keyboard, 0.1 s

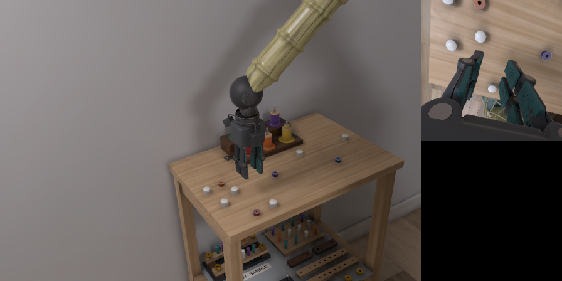R 53 678 1001, 0 100 0, 88 0 47, 36. Base. Camera 776, -4 50 86, 100 8 0

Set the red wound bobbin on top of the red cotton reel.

> d2 f10 s21
